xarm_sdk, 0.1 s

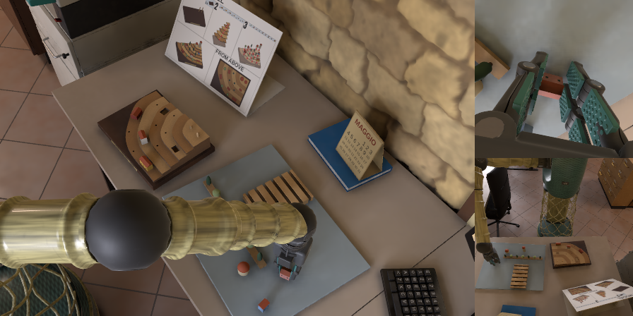R 800 -513 43, 0 0 -100, 53 -85 1, 26. Base. Camera 427 -887 1217, 30 51 -81, 86 -51 0
arm.set_servo_cartesian([799.9, -512.7, 43.2, 179.7, -0.1, 31.8])
arm.set_gripper_position(201)
base.move(0.0, 0.0, 0.0)

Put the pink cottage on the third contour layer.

arm.set_servo_cartesian([799.8, -511.9, 50.4, 179.6, -0.1, 31.8])
arm.set_gripper_position(4)
base.move(0.1, 0.0, 0.0)
